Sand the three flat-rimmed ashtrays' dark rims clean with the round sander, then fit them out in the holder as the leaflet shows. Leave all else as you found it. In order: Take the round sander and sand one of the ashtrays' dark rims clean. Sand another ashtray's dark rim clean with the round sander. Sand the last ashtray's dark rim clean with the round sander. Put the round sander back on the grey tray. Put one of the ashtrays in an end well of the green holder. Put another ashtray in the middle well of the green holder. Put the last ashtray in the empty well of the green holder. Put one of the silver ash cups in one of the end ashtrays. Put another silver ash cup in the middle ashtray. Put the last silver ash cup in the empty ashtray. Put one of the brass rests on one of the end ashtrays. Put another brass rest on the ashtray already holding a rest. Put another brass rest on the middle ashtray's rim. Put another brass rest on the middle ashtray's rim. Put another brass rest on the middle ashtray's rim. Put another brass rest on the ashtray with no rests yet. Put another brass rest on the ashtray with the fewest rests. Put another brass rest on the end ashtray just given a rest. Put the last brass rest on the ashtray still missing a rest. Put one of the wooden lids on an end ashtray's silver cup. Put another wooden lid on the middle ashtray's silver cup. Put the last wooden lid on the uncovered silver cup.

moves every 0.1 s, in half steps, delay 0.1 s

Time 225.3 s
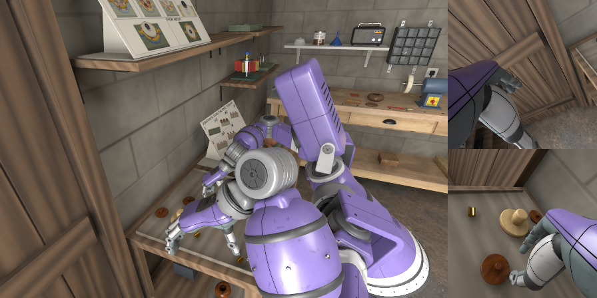C529 R485668444500600500402500480018t515524624i515570625m506543574r490541566e551619512 L487598330500600500597500476096t515512623i521394624m504394625r487393622e533607281

R467510433500466500500
R480506456499478501500
hold
R500500500
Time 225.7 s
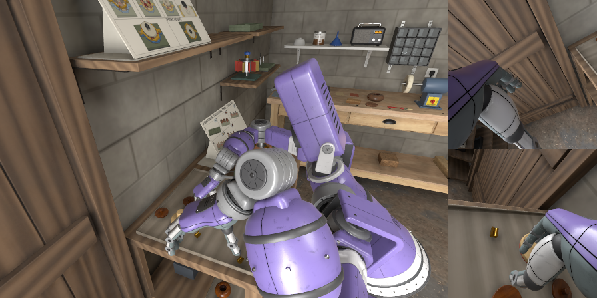C529 R479670431500600500409500458018t515524624i515570625m506543574r490541566e541621505 L487599330500600500597500476096t515512623i521394624m504394625r487393622e533607281

hold
R497502497500498500500
R486506472500484500500
R474510443500470500500
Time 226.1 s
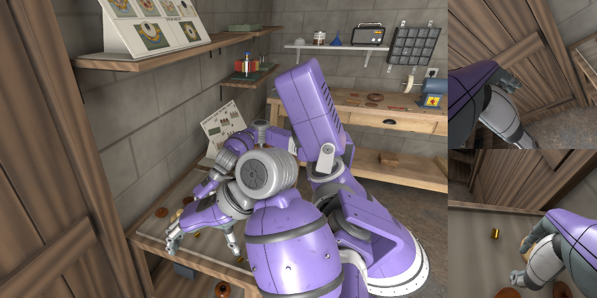C529 R478670431499600500410499457018t515524624i515570625m506543574r490541566e541621505 L487598330500600500597500476096t515512623i521394624m504394625r487393622e533607281

R469510429501464499500e449500452
R470510433500466500500e452502449
R476508449500474500500e465502461
R485506462500480500500
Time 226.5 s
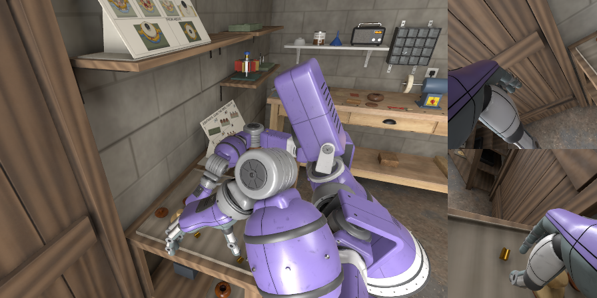C529 R472672418500600500422500437018t515524624i515570625m506543574r490541566e532622496 L487598330500600500597500476096t515512623i521394624m504394625r487393622e533607281

R491502481
hold
R500500500499500501500
hold
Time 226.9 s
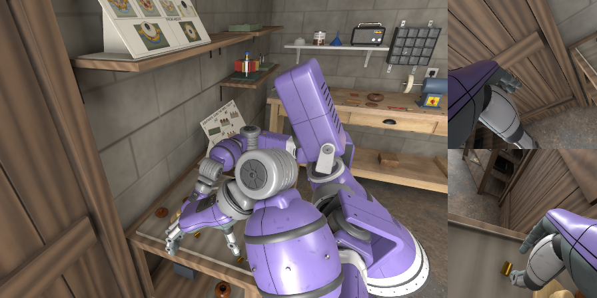C529 R470673413500600501428501430018t515524624i515570625m506543574r490541566e528622492 L487598330500600500597500476096t515512623i521394624m504394625r487393622e532607281

R500504500
R500524500
R503542500
R503544500
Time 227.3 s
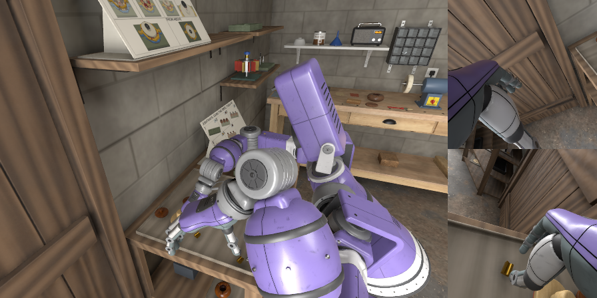C529 R470674413500600500428500430018t515524624i515570625m506543574r490541566e528624492 L487598330500600500597500476096t515512623i521394624m504394625r487393622e532607281

R500534500t500502500i499498500
R500524500i500498500
R500516500t501506499i501494499m500500498r500500499
R500508500t500499500i500499500m500501500r500500501
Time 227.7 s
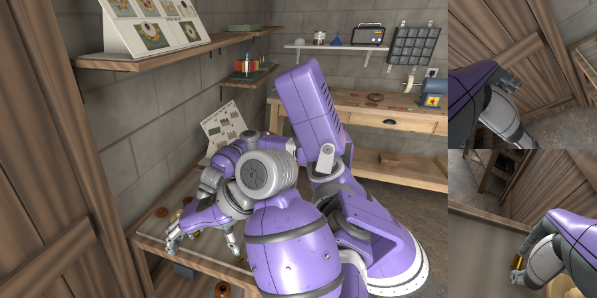C529 R470682413500600500428500430017t515524624i515570625m506543574r490541566e529628492 L487598330500600500597500476096t515512623i521394624m504394625r487393622e532607281

R500504500t500503500i500496500r500499500
Rt500499501i499501501r500500501
Rt500501500i500498499
Rt500506499i500493498m500500498r500500498
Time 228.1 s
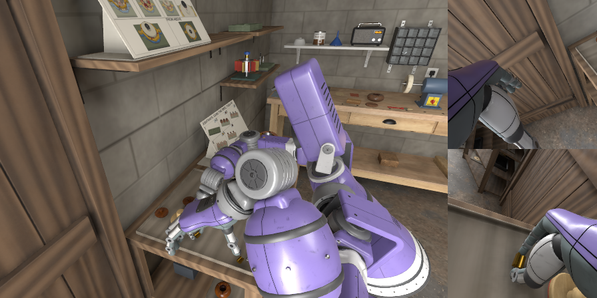C529 R470683413500600500428500430013t515527624i515567626m506544574r490540566e529629492 L487598330500600500597500476096t515512623i521394624m504394625r487393622e532607281

Rt500504500i500495500m500499501r500499500
Ri500499501r500500501
Rt500499500i500502500m500500501r500500501
Rt501504499i501497499m500500498r500501499
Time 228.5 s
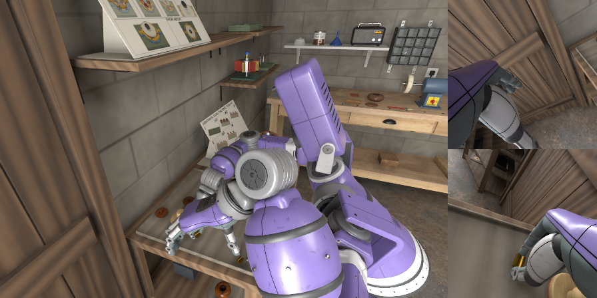C529 R470683413500600500428500430009t515529624i515563625m506543574r490540566e529629492 L487598330500600500597500476096t515512623i521394624m504394625r487393622e532607281

Rt501509497i501492497m500500497r500500497
Rm500500497r500500497
Rt500510498i501491498m500500497r500500497
Rt500509498m500500497r500500497
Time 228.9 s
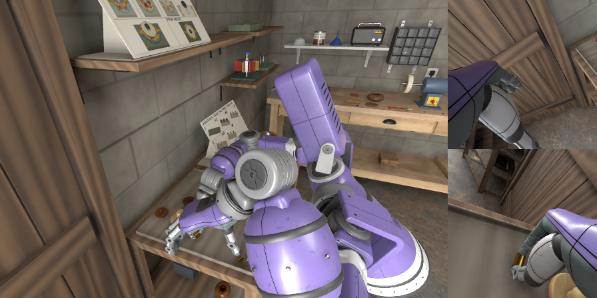C529 R470683413500600500428500430007t516531623i516563624m506543571r490540563e529629492 L487598330500600500597500476096t515512623i521394624m504394625r487393622e532607281

Ri501491498m500500497r500500497
Rt501509498i501490497m500500497r500500497
Rm500500497r500501497
R500498500
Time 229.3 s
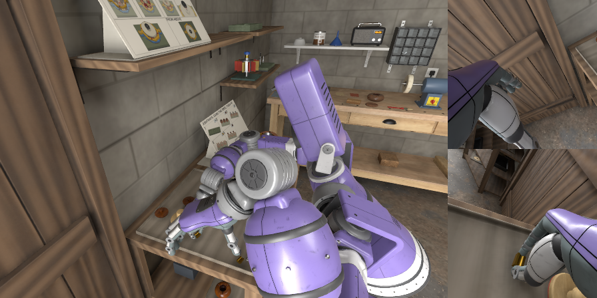C529 R470683413500600500428500430007t515531624i515563625m507544568r490541560e529629492 L487598330500600500597500476096t515512623i521394624m504394625r487393622e532607281

R500482500t501510497m500500497r500501498
R501468501
R503470506500502500500m500501497r500501498
R508478515500506500500
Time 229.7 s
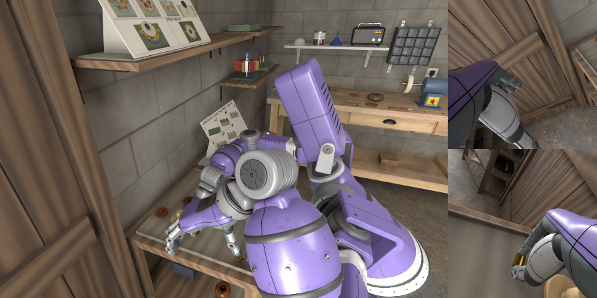C529 R470680413500600500428500430007t515531624i515563625m507544565r490542557e529627492 L487598330500600500597500476096t515512623i521394624m504394625r487393622e532607281

R522484542500518500500e528484534
R538482570500530500500e551482557
R549482588499536499500e564486563
R550480589499538499500e570490561
